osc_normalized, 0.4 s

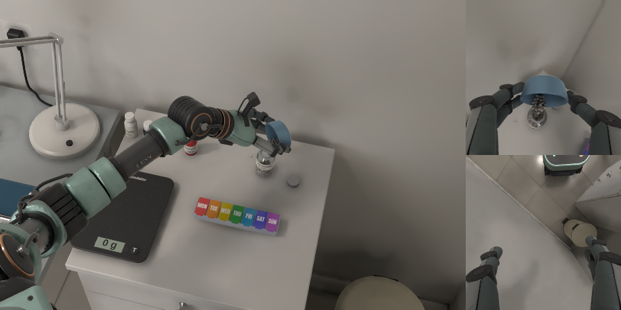R 656 -236 208, 0 0 -100, 0 100 0, 126, tips 0 -75 146, 12 74 147, -12 74 147. L 681 479 130, 79 -11 -60, -7 -99 9, 62, tips 0 42 145, 12 -36 147, -12 -38 146. Camera 146 -190 1175, 33 51 -80, 86 -51 2

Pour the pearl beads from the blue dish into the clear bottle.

[0.000, 0.000, 0.000, 0.000, 0.000, 0.000, -1.00, 0.000, 0.000, 0.000, 0.000, 0.000, 0.000, 0.000, 0.000, 0.000, -0.024, 0.100, -0.009, -0.521, -0.092, 0.620, 0.25, 0.000, 0.000, 0.000, 0.000, 0.000, 0.000, 0.000, 0.000, 0.000]
